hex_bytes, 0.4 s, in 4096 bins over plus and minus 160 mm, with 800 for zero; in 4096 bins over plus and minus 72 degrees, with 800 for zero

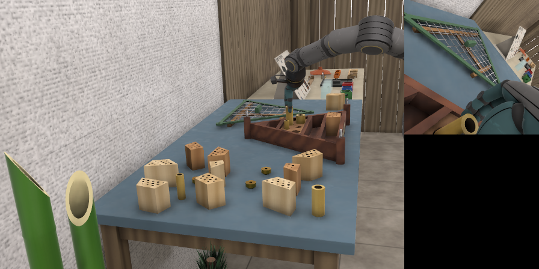R 292 380 1529, -2 100 0, 9 0 100, 18, tips 13 23 104, 19 54 105, 5 54 105. Base. Camera 491, -2 28 96, 100 8 0

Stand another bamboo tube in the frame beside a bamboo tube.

7F9809882800800800F58800800800800800800800800800800800800
